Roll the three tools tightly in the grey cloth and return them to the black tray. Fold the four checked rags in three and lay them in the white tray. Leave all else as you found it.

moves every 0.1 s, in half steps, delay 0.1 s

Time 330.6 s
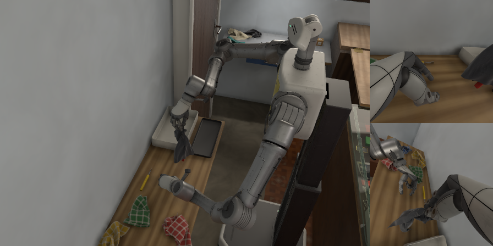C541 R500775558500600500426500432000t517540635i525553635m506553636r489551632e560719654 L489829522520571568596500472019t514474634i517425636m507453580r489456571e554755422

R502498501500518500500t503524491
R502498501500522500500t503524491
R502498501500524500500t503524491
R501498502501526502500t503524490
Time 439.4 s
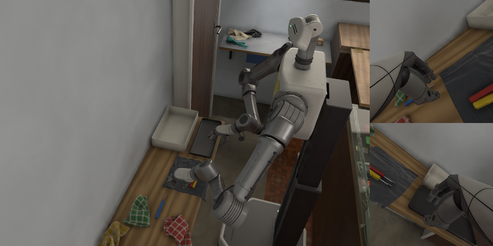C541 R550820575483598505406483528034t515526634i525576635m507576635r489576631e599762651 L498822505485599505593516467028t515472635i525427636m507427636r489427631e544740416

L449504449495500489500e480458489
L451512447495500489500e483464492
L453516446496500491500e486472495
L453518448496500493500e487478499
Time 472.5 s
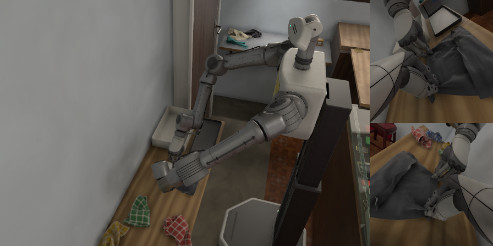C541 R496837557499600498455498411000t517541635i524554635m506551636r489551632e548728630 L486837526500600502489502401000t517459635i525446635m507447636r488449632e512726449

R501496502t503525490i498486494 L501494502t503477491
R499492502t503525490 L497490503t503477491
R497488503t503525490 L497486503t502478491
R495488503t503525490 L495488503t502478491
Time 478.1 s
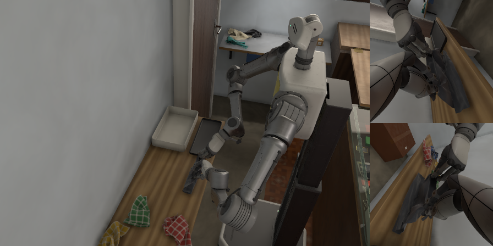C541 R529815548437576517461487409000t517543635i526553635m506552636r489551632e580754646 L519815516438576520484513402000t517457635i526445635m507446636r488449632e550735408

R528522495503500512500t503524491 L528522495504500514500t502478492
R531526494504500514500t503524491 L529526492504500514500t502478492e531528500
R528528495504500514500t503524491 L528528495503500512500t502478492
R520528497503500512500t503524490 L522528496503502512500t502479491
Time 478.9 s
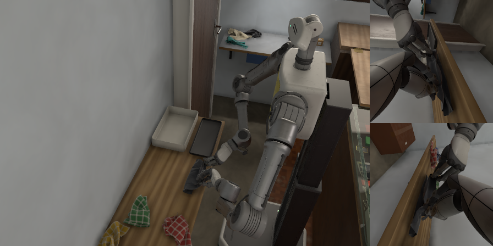C541 R537827546426565520462486408000t517543635i527553635m506552636r489551632e589765640 L527827514427565524481515403000t517457635i526445635m507446636r488449632e560745409

R510526499501500504500t503524491 L510526499502500506500t502479492
R508522500501500504500t503524491 L508524500t502479492
R504516501501500504500t503524490 L504516501501500502500t502479492
R504512501t503524490 L504512501501500502500t502479492
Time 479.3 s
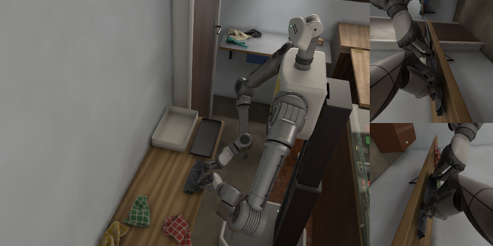C541 R538832545424562521463485408000t517543635i527553636m506552636r489551632e592768637 L528832513425562524481515403000t517457635i526445635m507446636r488449632e561748411

R504506501t503524490 Lt502479492
Rt503524490 L502500501t502479492
Rt503524491 Lt502479491
Rt503524491 Lt502479491
R501498502501500502500t503524491 L502498501501500502500t502479492
R502500501503500510500t503524490 L504500501502500508500t502479492
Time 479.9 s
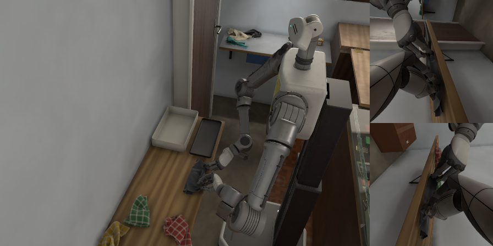C541 R538834545424562521463485408000t517543635i527553636m506552636r489551632e593769636 L528834513425561524481515403000t517457634i526445635m507446636r488449632e561749412

R506502500505500517500t503524490e501508487 L506502498505500517500t502479492
R508502498506500523500t503524490 L506502498507500525500t502479492
R506504498510500528500t503524490 L506502500508500529500t502479492
R506504500511500532500t503524491 L506504500508500531500t502479492
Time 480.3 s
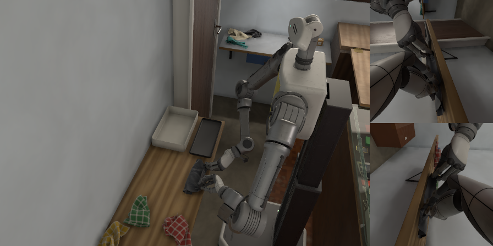C541 R538834545418552523465484408000t517543635i527553636m506552636r489551632e593771634 L529834513418551526479516404000t517457635i526445635m507446636r488449632e562752413

R507504502509500533500t503524491 L506506500509500533500t502479492
R506504500509500533500t503524491 L506506500509500533500t502479492
R506506500508500531500t503524490 L504504501508498531500t502479492
R504506499510500530500t503523490 L502504501508498531500t502479492
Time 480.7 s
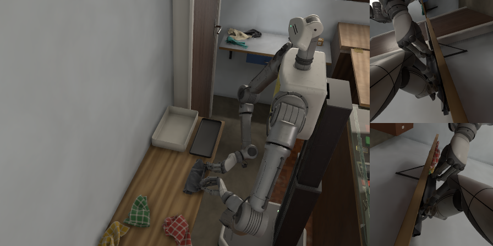C541 R539834545408528526469483407000t517543635i527554636m506552636r489551632e596775628 L529834513409529530475517405000t517457635i526445635m507446636r488449632e566758417

R502504499510500530500t503523490 L504504501509500533500t502479492
R502504499510500530500t503523491 L504506501509500533500t502479492
R504506501511500532500t503524491 L502506501508498531500t502479491
R504506501508500531500t503524491 L502504501508498531500t502479491
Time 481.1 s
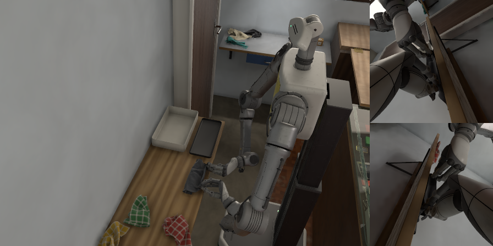C541 R539834545404504527473483405000t517543635i527553636m506552636r489551632e597778620 L530834513405503531470518406000t517457635i526445635m507446636r488449632e568765424

R502504501507500527500t503524491 L502504501507500527500t502479492
R502502501506502521500t503523491 L502504501506500521500t502479492
R502502501504502515500t503523490 L501502502504498515500t502479492
Rt503523490 L501500502502498508500t502479492
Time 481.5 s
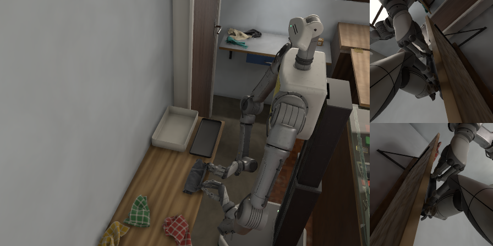C541 R540834545405483526477483404000t517543635i527554636m506552636r489551632e599781611 L530835513406482530467517407000t517457635i526445635m507446636r488449632e570771432

R502498499501500502500t503523491 L502498501t502479492
Rt503523491 Lt502479492
R501498502t503523491 Lt502479492
Rt503523491 Lt502479492
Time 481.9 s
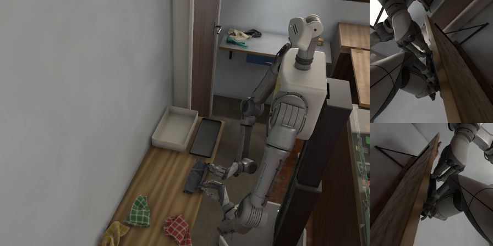C541 R540834545406479526477483404000t517543635i527553636m506552636r489551632e599781610 L530835513407479529467517407000t517457635i526445635m507446636r488449632e571772433

Rt503523491 Lt502479492
Rt503523491 Lt502479492
R501500502t503523491 Lt502479492
Rt503523491 Lt502479491
Rt503523491 Lt502479491
Rt503523491 Lt502479492
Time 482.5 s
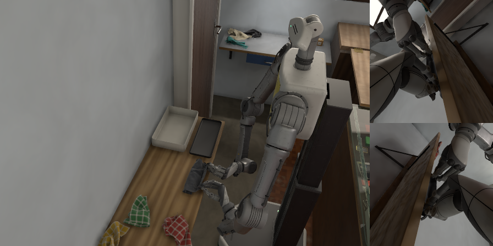C541 R539835545406479526477483404000t517543635i527553636m506552636r489551632e599781610 L530835513407479529467517407000t517457635i526445635m507446636r488449632e571772433

Rt503523491 Lt502479492
Rt502520492i496489495m500496497r500502500 L502498499t502482493i497508497m499506497r500498500
R503498503t500507496i498500499m500505499r500509500 Lt500494497i498499499m500496499r500491501
R503498505t498492499i498513500m500514500r500517500 L501498498t498508499i500488500m500486500r500484500
R503498505t498486500i499517500m500518501r500519501 L501498496t498514500i500484500m500483500r500481501
R503498505t497484501i499516500m500515501r500512500 L501498496t497515501i500486500m500486500r501489499
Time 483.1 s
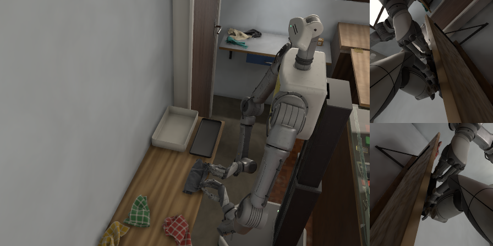C541 R539835545406479526477483404004t517541634i525561635m506561635r489564632e599781610 L530834512407479529467517407006t517460633i525438635m507437635r488436632e571772433

R504500507t499492500i500508500 L501500496t499508501i500494501m500494500r500495499
R504500507m500502500 L499500496t500502500i500499500r500499499
R503498505i500499500 L499498498
R501498504
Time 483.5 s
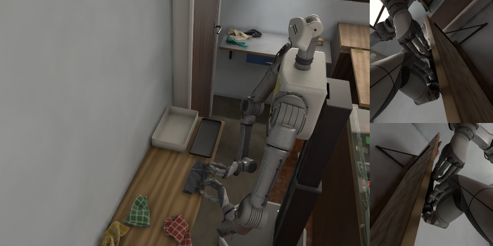C541 R540835546406479526477483404026t515529634i525572635m507572636r489572631e599781611 L529835511407479529467517407026t515471634i525428635m506428635r488428631e571772432

L502498499
hold
hold
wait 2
Re493496496
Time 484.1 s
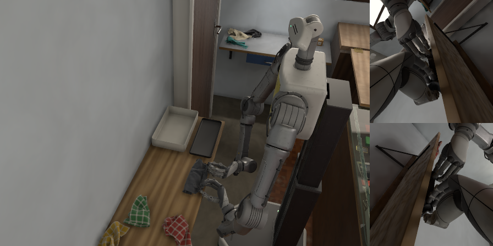C541 R540835547406479526477483404026t515529634i525571635m507572636r489572631e599781611 L529835511407479529467517407026t515470634i525428635m506428635r488428631e571771432

R504498501
L502498501
hold
hold
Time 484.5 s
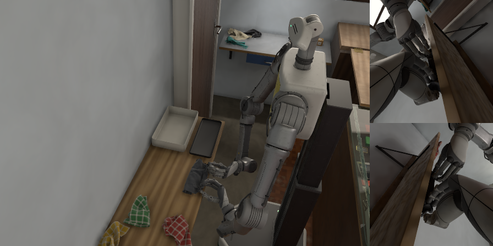C541 R540835547406479526477483404026t515529634i525571635m507572636r489572631e598780611 L529835511407479529467517407026t515470634i525428635m506428635r488428631e571771432

R510498499 L510498497
R518498499 L517498493
R526498497 L525498491
R530496496 L528496490
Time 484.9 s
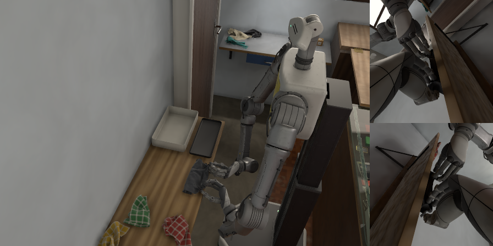C541 R543834546406479526477483404026t515529634i525571635m507572636r489572631e600781611 L532835510407479529467517407026t515470634i525428635m506428635r488428631e572771431

R531496498 L528496488
R529498499 L526498489
R524498498 L521498492
R518498499 L515496496
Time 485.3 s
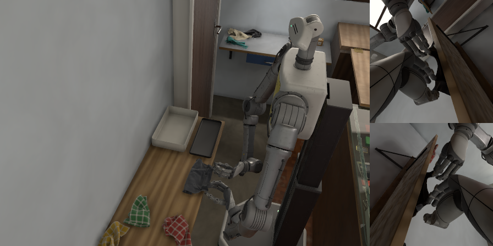C541 R548834545406479526477483404026t515529634i525571635m507572636r489572631e602781612 L537834507407479529467517407026t515470634i525428635m506428635r488428631e574771429

R510498499 L510498497
hold
hold
hold
hold
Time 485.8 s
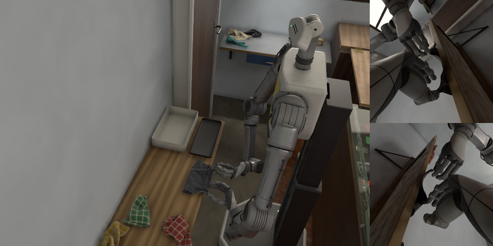C541 R550834545406479526477483404026t515529634i525571635m507572636r489572631e603782612 L538834507407479529467517407026t515470634i525428635m506428635r488428631e575771429

hold
R516496498t499497500i500504500m500503500r500504500 L515496496t499503500i500497500m500497500r500496500
R528494497t499494500i500507500m500507500r500507500 L527496491t499507500i500493500m500494500r500493500
R532492496t498491500i500510500m500510500r500510500 L530496488m500494500
R528492497t498490500i500510500m500511500r500510500 L524494489
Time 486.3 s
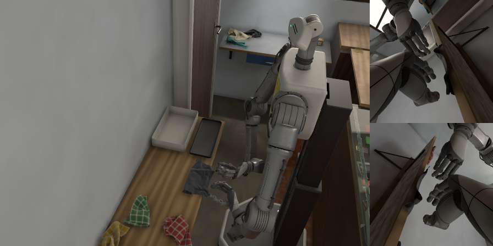C541 R553833544406479526477484404035t514525634i525577635m507577636r489577632e605782612 L542834505407479529467517407035t514475634i525424635m507424635r488423631e577770428

R516490498t498489500i500511500m500511500r500511500 L514492492
R504490499499502496500t498490500i500510500m500509500r500510500 L504492493497500497500
R498488501498504492500r500506500 L498492494496498493500
R500486500499504488500 L498490494496498491500
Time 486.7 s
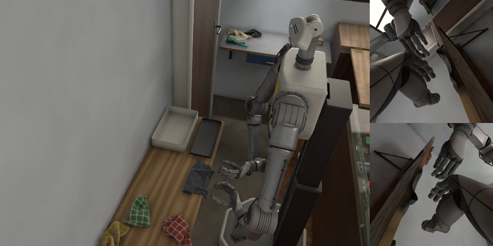C541 R556831544406482527475483404062t512512634i525590636m507590636r489591632e606782614 L544833503406482529468516407039t514477634i525422635m507421635r488421631e578769425

R502484499498506484500 L500488492494498487500
R499484498495508483500 L500488492494496485500
R499484498495508481500 L498486492493494481500
R499482496494510477500m500501500 L496484493492494479500
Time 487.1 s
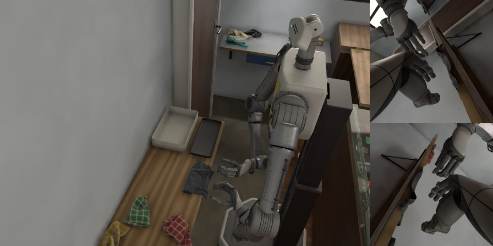C541 R555828543406497533467485407065t512510634i525592636m507591636r489592632e607781619 L543831501404495526473515405039t514477634i525422635m507421635r488421631e578763417

R499482496493512475500e506498513 L496484491492496477500
R497482497491512473500 L496484491492496477500
R497482495489514474500 L495484489491494475500
R497482497488516472500 L495484489493492473500
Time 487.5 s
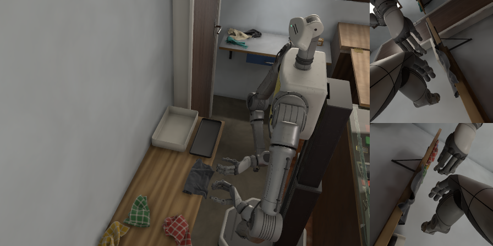C541 R554826543410515541457487411065t512510634i525592636m507592636r489592632e608781621 L541829499403512522479513403039t514477634i525422635m507421635r488421631e577757412

R497482497487514473500 L496484491493492473500
R495482497487514473500 L494484491493494473500
R493484496485516473500 L494484491495494474500
R493486496485518475500e509506487 L492486492495494474500
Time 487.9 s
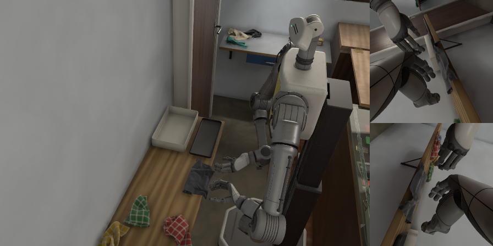C541 R553823542421538548444489418065t512510634i525592636m507592636r489592632e612782622 L540826496407533516487511401039t514477634i525421635m507421635r488421631e577749405

R493486496486518477500 L492486492495494474500
R493488496484516477500 L494488491496494476500
R493490496482516480500 L496488491496494478500
R493492496485516481500 L494488491499494480500
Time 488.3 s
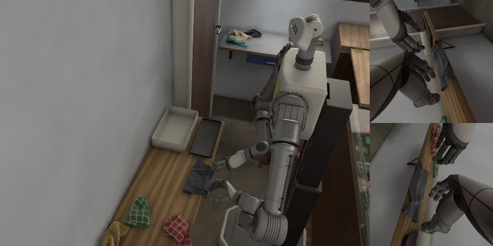C541 R552822541437558551432491427065t512510634i525592636m507592636r489592632e615783619 L538825494414551510494509401039t514477634i525421635m507421635r488421631e576743401

R491494496485516483500 L492490494499494480500
R489494497484518486500 L490492492497494482500
R487496497484520486500 L487492491497494482500
R484496494481520484500 L487492491499494482500
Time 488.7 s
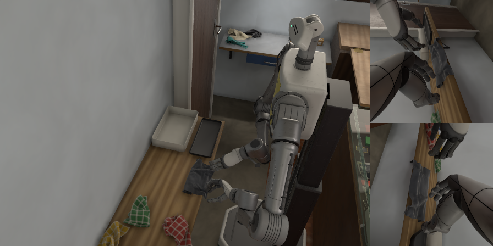C541 R550822540452571551422492438065t512510634i525592636m507592636r489592632e617785614 L536824492423563505500508400039t514477634i525421635m507421635r488421631e574738398

R482496494481520484500e497504472 L485492491499496480500
R480494495480522487500e494504470 L483490492499496480500
R476494494480524487500 L483490492499494480500
R474496495478524487500 L483492492499494480500
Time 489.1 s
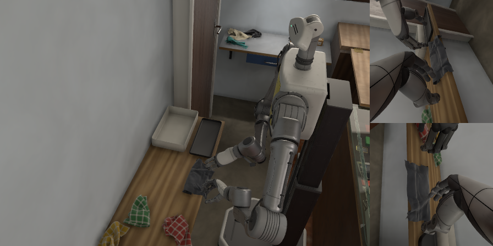C541 R546822539469583546412494453065t512510634i525592636m507592636r489592632e617786609 L532823489434575501505506400039t514477634i525421635m507421635r488421631e571733397

R474496495479524489500 L481492491499494482500
R473496493477526492500 L479492491501494481500
R472496495477526492500 L479492491501494481500
R472496495478524494500 L481494491499494480500
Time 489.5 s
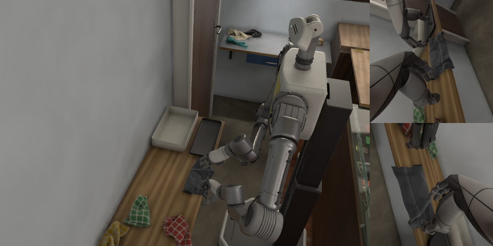C541 R540822537485592535404495471065t512510634i525592636m507592636r489592632e617787601 L528822487446584499510505401039t514477634i525421635m507421635r488421631e567728396

R471496493478524495500 L480492493499494482500
R472498495478526495500 L480492493501494481500
R474496495477524498500e493498475 L481494492501494481500
R474496495479524499500e492498479 L481494492500496484500
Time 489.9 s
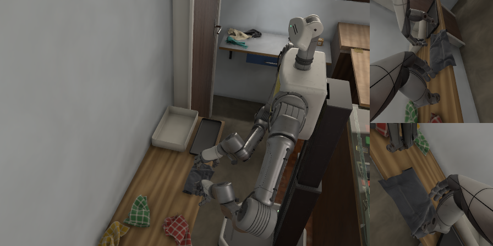C541 R533822535495598521400497491065t512510634i525592636m507592636r489592632e617787594 L524821485459591496515503401039t514477634i525421635m507421635r488421631e561722396

R474498496479524499500 L480494493500496485500
R474498496479522499500 L481494492500494485500
R478496495482520501500e485496490 L484494494500494485500
R481498497484520502500e473496507 L484496496501496487500
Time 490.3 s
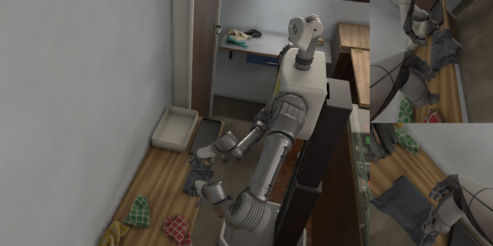C541 R527821533498600506400498509065t512510634i525592636m507592636r489592632e616787589 L520821483470595495519501402039t514477634i525421635m507421635r488421631e556717397

R481498497486518502500e468494513 L484496496501496489500
R483498498486516502500e470494512 L486496495501496489500
R485498498488512503500e483496505 L491496496502498491500
R487498499490510503500e492498494 L491496498500498494500
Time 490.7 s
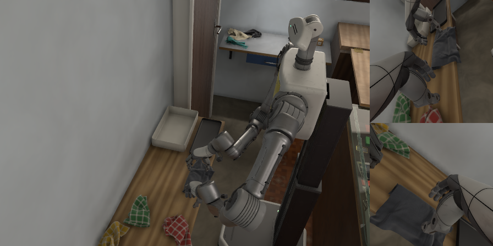C541 R523821531497600495403498522065t512510634i525592636m507592636r489592632e611786591 L516821482479598496522501402039t514477634i525421635m507421635r488421631e552714398

R491498498492510502500e491498496 L493496498500498494500
R495498497494508502500e488496501 L496498499
R498498501 L498498501
hold
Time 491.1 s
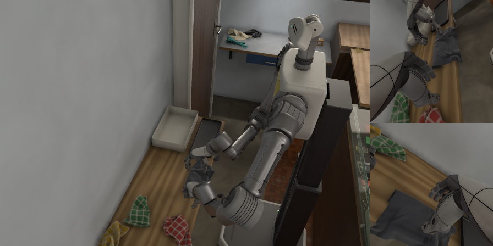C541 R520821530496599490404499529065t512510634i525592636m507592636r489592632e609785591 L515820481483598496523500403039t514477634i525421635m507421635r488421631e550712399

hold
hold
R498510501t500502500i500499500m500498500r500498500
R494522500t500503500m500499500
R489528499499500498500t500510500i500495500m500497500
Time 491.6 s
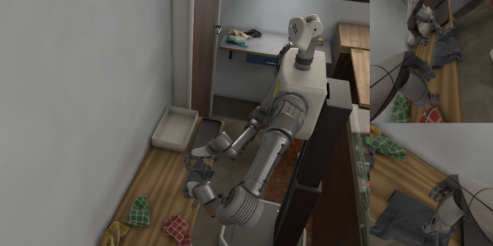C541 R520822531496599490404499528065t512510634i525592636m507592636r489592632e609785591 L515820481483598496523500403039t514477634i525421635m507421635r488421631e550712399

R489530499t500501500i500499500m500499500
R491530498e488498501
R496528499i500501500e480496511
R499522502e479494516
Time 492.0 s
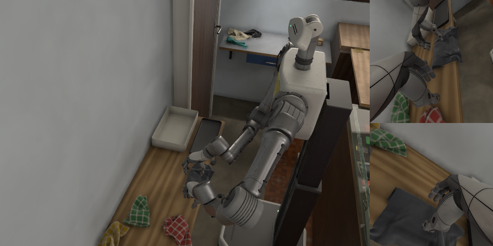C541 R517829530497599490404500528059t513514634i525589636m507590636r489590632e607785590 L515820481483598496523500403039t514477634i525421635m507421635r488421631e550712399

R501518504498500499500t500499500e483494513
R502516501e489496505
R501514502e494498500
R502510501500500500500
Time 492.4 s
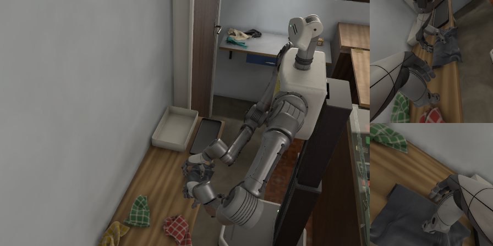C541 R517834530498599490404501528061t512512634i525590636m507590636r489590632e604784593 L515820481483598496523500403039t514477634i525421635m507421635r488421631e550712399

R502506499
R502502499
R502500501
hold
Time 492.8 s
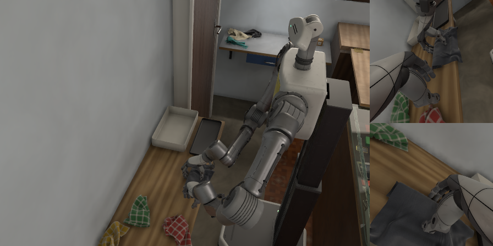C541 R517836530498599490404501528061t512512634i525590636m507590636r489590632e603784593 L515820481483598496523500403039t514477634i525421635m507421635r488421631e550712399

hold
Rt501503500i500497500m500496500r500497500
Rt501505500i500495500m500495500r500495500
Ri500495500m500495500r500495500
Rt501504500i500495500m500495500r500495500
Rt501504500i500495500m500495500r500495500
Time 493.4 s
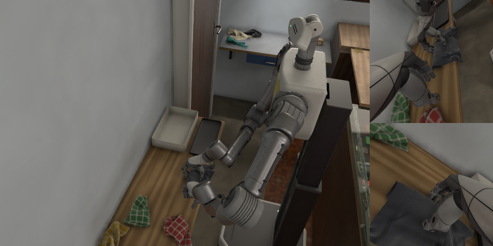C541 R517836530497599490404500528052t513517634i525585636m507585636r489585632e604784593 L515820481483598496523500403039t514477634i525421635m507421635r488421631e550712399

Ri500495500m500495500r500495500
Rt501504500i500494500m500495500r500495500
Rt501504500i500494500m500495500r500494500
Rt501504500i500494500m500495500r500494500
